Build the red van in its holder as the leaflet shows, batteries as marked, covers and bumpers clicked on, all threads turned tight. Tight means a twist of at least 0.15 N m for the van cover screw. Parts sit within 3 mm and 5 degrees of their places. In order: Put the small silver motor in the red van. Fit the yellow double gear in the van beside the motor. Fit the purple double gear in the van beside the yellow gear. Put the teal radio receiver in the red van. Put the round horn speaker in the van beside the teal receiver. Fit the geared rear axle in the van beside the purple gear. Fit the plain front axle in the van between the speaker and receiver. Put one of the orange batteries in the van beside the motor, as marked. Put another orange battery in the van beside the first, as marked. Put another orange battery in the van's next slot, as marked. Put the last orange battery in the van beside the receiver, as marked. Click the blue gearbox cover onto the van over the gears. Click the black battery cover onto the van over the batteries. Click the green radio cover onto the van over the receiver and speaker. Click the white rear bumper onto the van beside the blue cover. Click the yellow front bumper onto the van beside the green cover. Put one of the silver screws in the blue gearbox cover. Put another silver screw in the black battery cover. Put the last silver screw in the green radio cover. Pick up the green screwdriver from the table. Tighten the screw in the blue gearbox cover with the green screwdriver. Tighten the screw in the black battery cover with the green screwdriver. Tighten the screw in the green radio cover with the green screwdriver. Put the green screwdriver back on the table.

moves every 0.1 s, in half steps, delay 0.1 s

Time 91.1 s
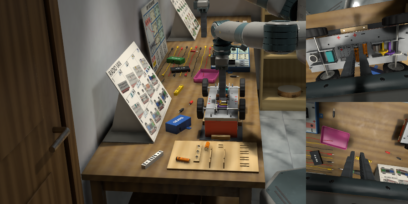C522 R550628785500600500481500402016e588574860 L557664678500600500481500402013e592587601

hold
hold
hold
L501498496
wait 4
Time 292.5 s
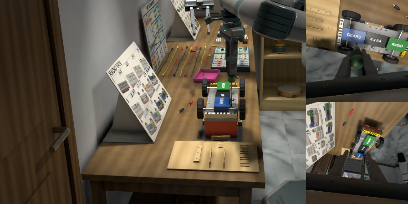C522 R543615744499575434600500498051e601592845 L562634658500600500482500598029e579569575

L501506496500546500500
L501506496500546500500
L501506498499544502500
L501506498499536502500e496510500
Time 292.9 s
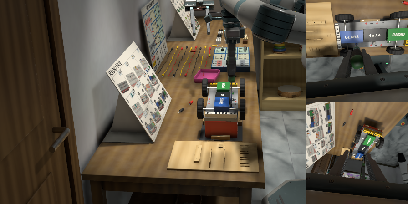C522 R543615744499575434600500498051e601592845 L562634658500600500508500600029e579571575

L501506498499526502500
L501506496500520500500
L501506496500518500500
L501506496500516500500
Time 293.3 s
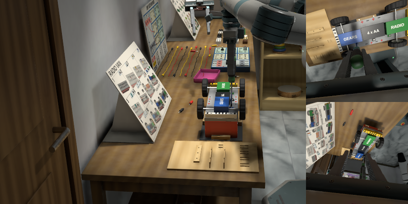C522 R543615744499575434600500498051e601592845 L562634658500600500528500596029e578572575

L501506498499518502500
L501506498499526502500
L501506498499536502500
L501506496500542500500
